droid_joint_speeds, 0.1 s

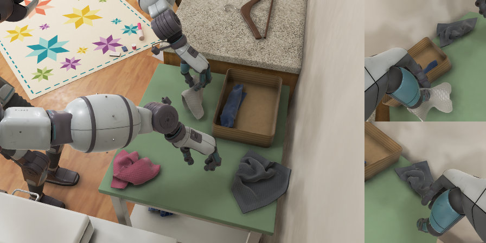R joints 137 39 -124 88 -107 42 -124, 901 -210 121, 0 0 -100, 100 9 0, 34, tips 21 31 153, 30 85 154, 6 85 154. L joints 132 41 -112 103 62 -55 67, 815 108 147, -1 -1 -100, -99 14 0, 3, tips 19 -48 152, 30 -69 153, 6 -73 153. Torso joints 406. Camera 1004 -855 1079, -16 63 -76, 97 23 -1

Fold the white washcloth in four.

[0.02, 0.01, 0.00, 0.01, 0.00, 0.01, 0.00, 0.72, 0.000, 0.000, 0.000, 0.000, 0.000, 0.000, 0.000, 0.000, 0.000, 0.01, -0.03, 0.02, 0.00, -0.05, -0.16, 0.22, 1.00, 0.000, 0.000, 0.000, 0.000, 0.000, 0.000, 0.000, 0.000, 0.000, -0.007]
